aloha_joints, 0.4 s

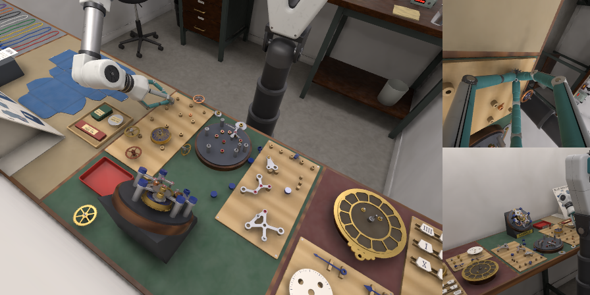R joints 65 61 -104 83 -72 89 37, 279 -318 893, -67 18 -72, -67 27 69, 2, tips 0 -7 198, 6 3 199, -7 4 199. Torso joints 504. Camera 827 175 1547, -56 -25 -79, -50 86 8
[1.143, 1.061, -1.814, 1.440, -1.259, 1.561, 0.650, 0.01, 0.000, -0.007, 0.198, 0.006, 0.003, 0.199, -0.007, 0.004, 0.199, 0.504]

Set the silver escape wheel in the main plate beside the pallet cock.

[1.164, 1.078, -1.801, 1.493, -1.267, 1.560, 0.665, 0.00, 0.000, -0.002, 0.197, -0.002, -0.001, 0.196, 0.001, 0.000, 0.196, 0.504]
